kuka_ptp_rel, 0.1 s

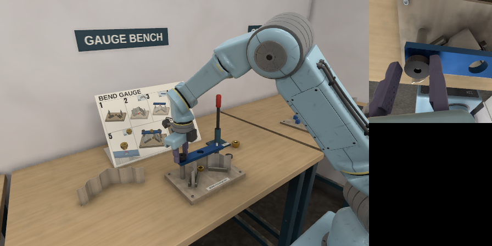R joints -45 33 -32 98 3 65 147, 531 199 110, -1 0 -100, 35 -94 0, 38. Torso joints 474. Camera -10 550 492, 77 -51 -39, -56 -83 -3

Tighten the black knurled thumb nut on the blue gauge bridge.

PTP_REL {A1 2.20, A2 -0.19, A3 3.16, A4 -0.83, A5 -2.12, A6 -0.02, A7 -9.52}
